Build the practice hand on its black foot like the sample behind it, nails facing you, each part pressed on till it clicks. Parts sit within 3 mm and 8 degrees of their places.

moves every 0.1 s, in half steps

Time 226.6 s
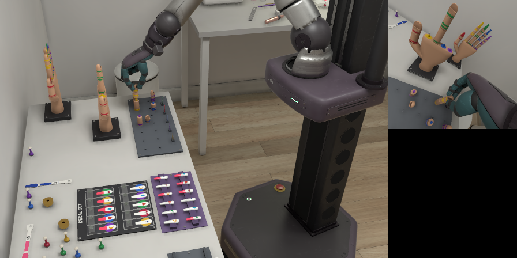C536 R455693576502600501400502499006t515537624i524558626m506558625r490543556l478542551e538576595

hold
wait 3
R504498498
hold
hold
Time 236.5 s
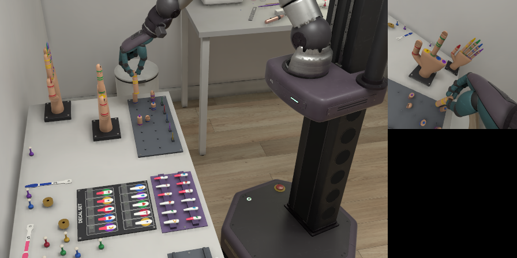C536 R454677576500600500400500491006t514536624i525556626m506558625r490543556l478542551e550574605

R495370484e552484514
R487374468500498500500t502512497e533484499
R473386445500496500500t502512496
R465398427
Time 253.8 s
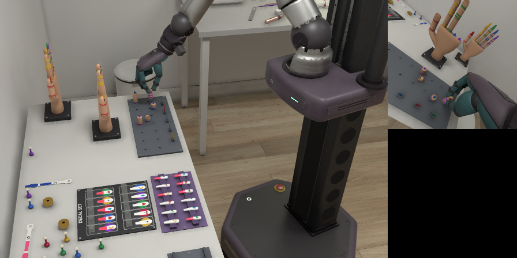C536 R465699581500600500402500478005t515536624i524555626m507557625r490543556l478542550e543577603

R482476400
R481476394
R482478397500502503500
R485484409
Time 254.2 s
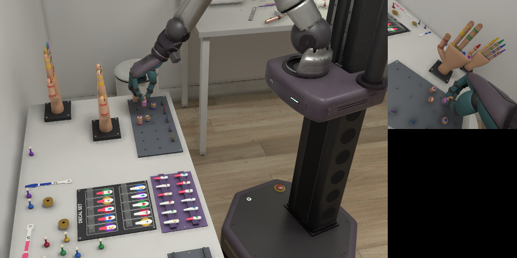C536 R461696564499600501402499478005t515536624i524555626m507557625r490543556l478542550e537571580

R487490423500500503500
R490498446
R495504466500500503500
R497506483
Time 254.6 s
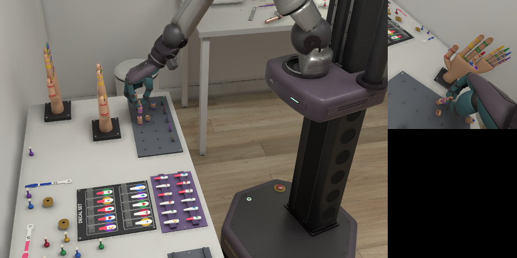C536 R460696554497600501402498478005t515536624i524555626m507557625r490543556l478542550e535570567

hold
hold
R502500501
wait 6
R502500501
R502502501
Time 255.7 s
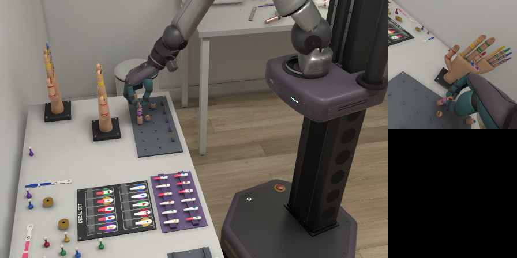C536 R459696554497600501402497478005t515536624i524555626m507557625r490543556l478542550e534570565

R502506501
R500508500
R502510501
R503510500
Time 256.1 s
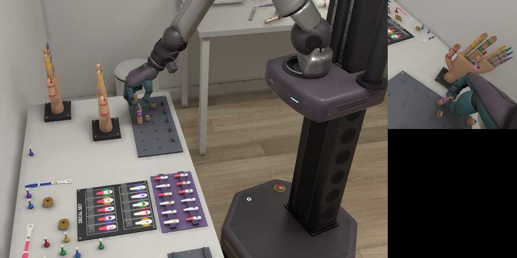C536 R459697554497600501402497478005t515536624i524555626m507557625r490543556l478542550e533571564

hold
R503504500
hold
hold
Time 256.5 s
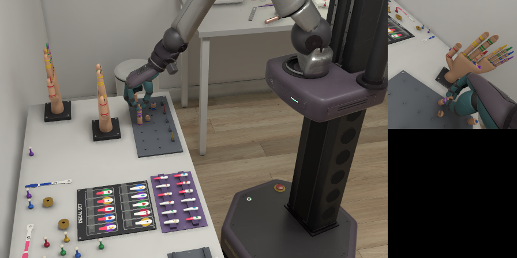C536 R459698554497600501402497478005t515536624i524555626m507557625r490543556l478542550e532572563

hold
R503508502t502518494i498490497m499492497r499500501l500500501
R503516502502500501500t503523491i497488495m499490496
R504520501
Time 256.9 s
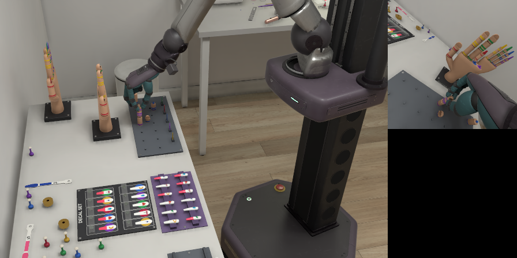C536 R459699554496600501402497478004t515536624i524555626m506556625r490543556l478542551e532572563

R506524502503500500500r500501500
R506524502r500501499
R508522503
R506518502
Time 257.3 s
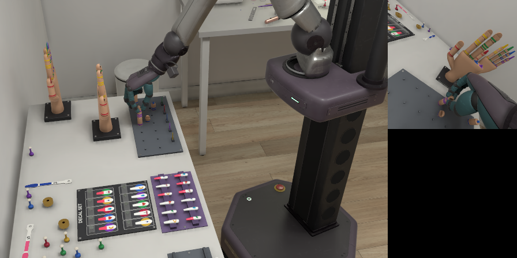C536 R459700554496600502402496478004t515537624i524555626m506556625r490543556l478542551e531573560

hold
hold
R503510502
R503504502
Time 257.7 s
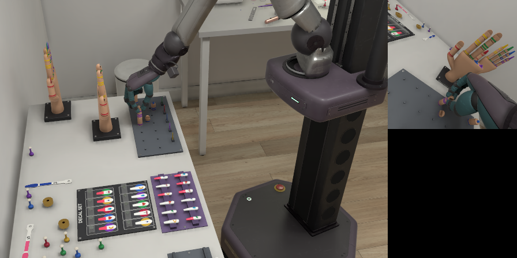C536 R459700554496600502402496478004t515537624i524555626m506557625r490543556l478542551e531573560

R503502502
R502500501
Ri498487495m500489495l501500499
R502500501500500500500
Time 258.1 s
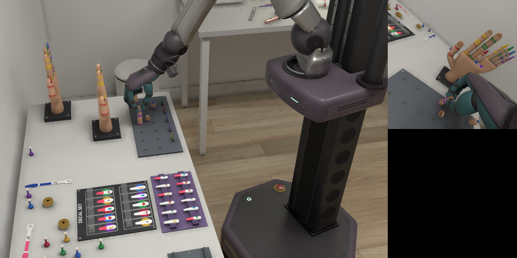C536 R459700554496600502402497478004t515537624i525554626m506557625r490543556l478542551e531573561

hold
hold
Rt502521492i496490496m499490495
R504498501t502518493i496492497m499491496
R502494501t502516494i496493497m499492496
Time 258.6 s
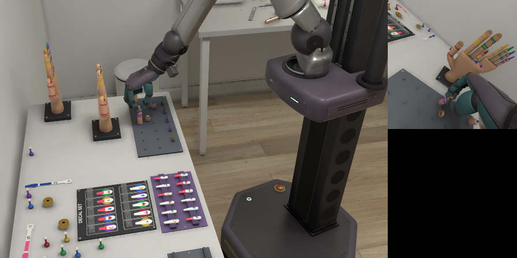C536 R459700554496600502402497478004t515536624i525554626m507557625r490543556l478542551e531572560

R502488501t502515495
R502482501t502514495m499493497
R502476501i498492497m499494497
R502466501t502513495
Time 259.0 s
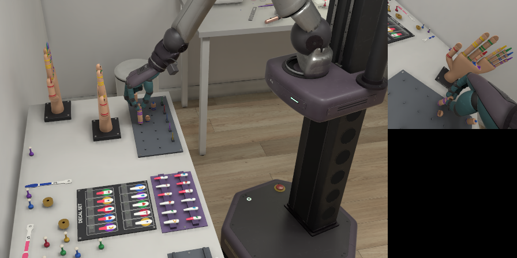C536 R460697554496600502402497478005t515536624i524555626m506557625r490543556l478542551e533571562

R499456502t501513496
R493440500t501512496
R484426501i498493497m500495498
R466412502500502500500
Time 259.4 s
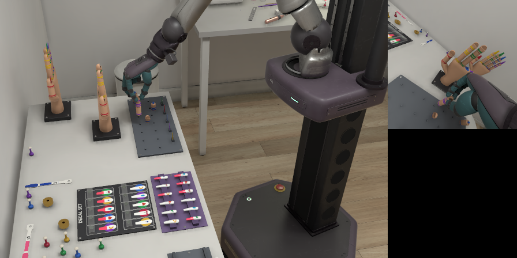C536 R458688554496600502402497478005t515536624i524555626m505556625r490543556l478542551e539567570

R449404505500504500500
R432402505500506500500e514514585
R423406503498506499500e500520564
R422410502498506499500e488522543
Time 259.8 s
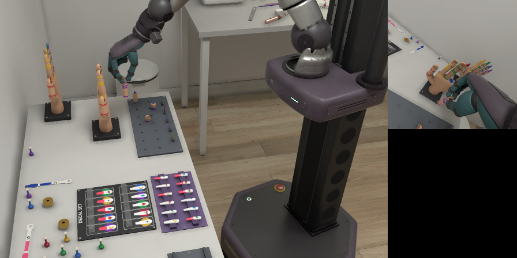C536 R448672555497600503402497481005t515536624i524555626m505557625r490543556l478542551e543568585

R424418501498506499500e479522525
R430434501499506502500e473520513
R439452502499506502500
R459480502
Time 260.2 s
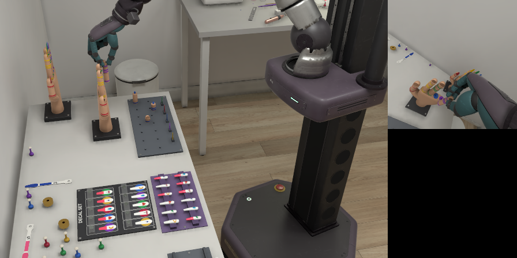C536 R435660555497600502401498485005t515536624i524555626m506557625r490543556l478542551e539572588

R477502501
R493512500
hold
hold
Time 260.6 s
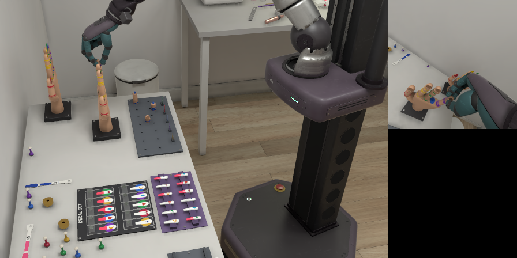C536 R431661555497600502401497486005t515536624i524555626m506557625r490543556l478542551e536574588

hold
hold
Ri499495498m500496498r500499500
hold
Rt501512496
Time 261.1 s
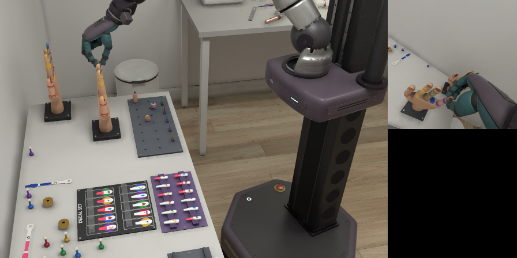C536 R432661555497600502401497486005t515536624i524555626m505557625r490543556l478542550e536574588

Rr500499501
hold
Rt501511497m500496499r500499501
hold
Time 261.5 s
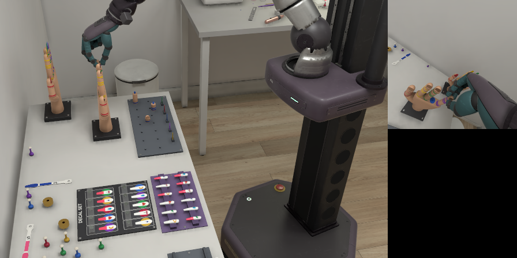C536 R432661555497600502401497486005t515537624i524556626m505558626r490541557l478542551e536574588

hold
hold
R499500502
R496502502
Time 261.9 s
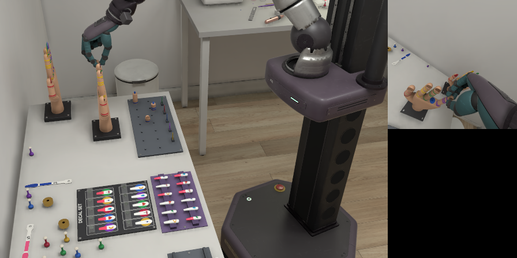C536 R431661555497600502401497486005t515537624i524556626m505558626r490541557l478542551e536574588

R498504503
R500506500
R503508500
R503510500
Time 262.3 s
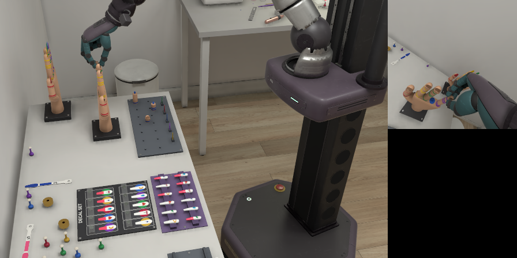C536 R431662555497600502401497486005t515537624i524556626m505558626r490541557l478542551e536574588

hold
hold
hold
R503498500
R503492500
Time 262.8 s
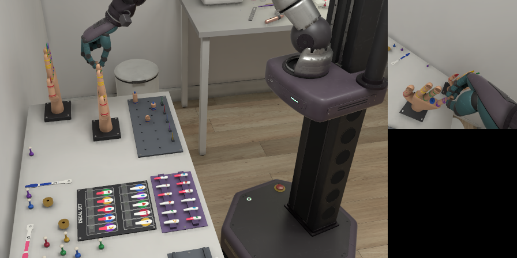C536 R431662555497600502401497486005t515537624i524556626m505558626r490541557l478542551e535575588

R503490500
hold
hold
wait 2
R501498506
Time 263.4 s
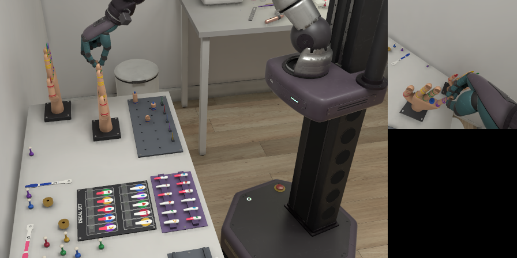C536 R431661555497600502401497486005t515537624i524556626m505558626r490541557l478542551e536574588

R498498509
R500502507
R501506506
R503508502
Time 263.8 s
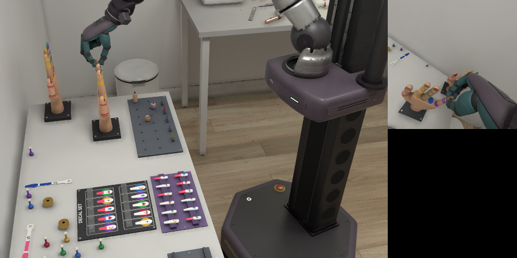C536 R430662556497600502401497486005t515537624i524556626m505558626r490541557l478542551e536575589

R503510500
R503506500
hold
hold
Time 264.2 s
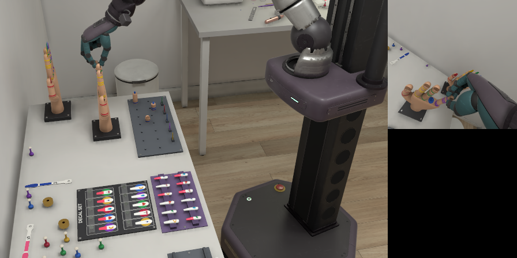C536 R430662556497600502401497486005t515537624i524556626m505558626r490541557l478542551e535575589

R506510499503492502500t501507498i499496499r500499509l501497508
R510514497504486505500t502516495i498492497m500491496r500500506l501498506
R511522498504486505500t503523491i497488495m500488494r500501502l500499502
R512528501r500500497l500500498
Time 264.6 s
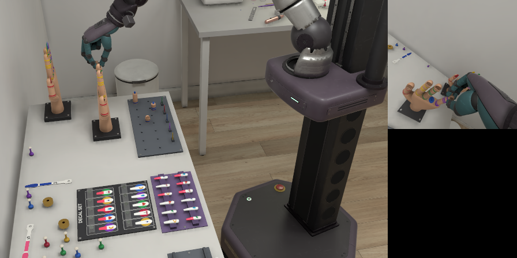C536 R431663556494600503402495480003t515538624i524555625m505558625r490541562l479540556e536575590

R509530502t502522491r500500497l500501498
Rr500501497l501501498
R506526502
Rr500501497l500501498
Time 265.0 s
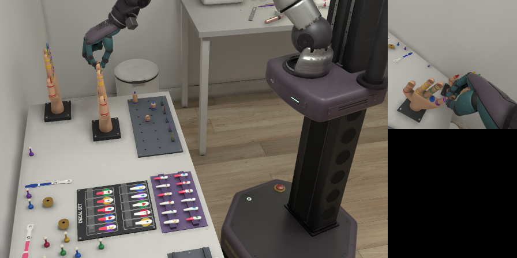C536 R431664556492600503403493479002t517539624i524554625m505557625r490542559l479541553e536575590

R504524501
hold
Ri498493497m500487494r500501499l500500499
hold
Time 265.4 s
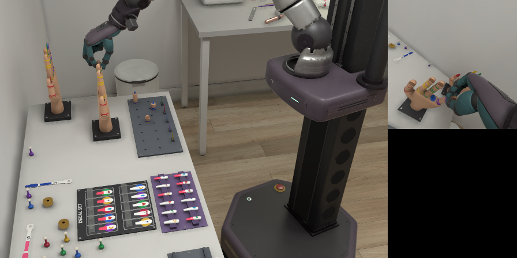C536 R432665556493600503403494479001t517539624i523552624m506558625r490542557l478542551e536575590

R503512500
R502506501
R500502500
R500500500
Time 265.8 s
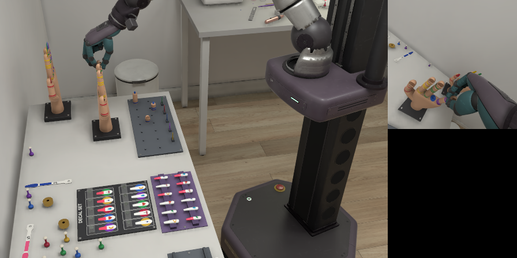C536 R432665556493600503402494479001t517539624i523552624m506558626r490543556l478541551e536575590

R500500500i499494498
hold
hold
hold
